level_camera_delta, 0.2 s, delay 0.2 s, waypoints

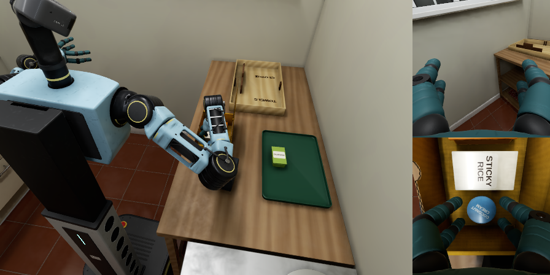R 34 764 800, 3 98 17, 99 0 -16, 51, tips 19 -34 131, 19 33 131, -19 34 131, -19 -34 131. L -586 487 1105, 64 7 77, 74 20 -64, 112, tips 19 66 131, 19 -66 131, -19 -66 131, -19 66 131. Base. Camera 1679, 0 69 73, 100 0 0

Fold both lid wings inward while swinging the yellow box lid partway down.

R481413503500500500492t500504501i500497501m500496500r500504500 L500500500 B500500500
